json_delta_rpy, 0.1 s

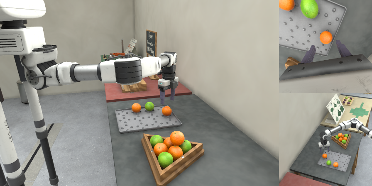R 794 130 901, -1 -1 -100, 83 55 -1, 69. Base. Camera 516 -804 1325, 13 92 -37, 99 -14 -2

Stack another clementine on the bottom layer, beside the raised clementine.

{"arm": {"position": {"x": -0.2, "y": 0.8, "z": -0.5}}}
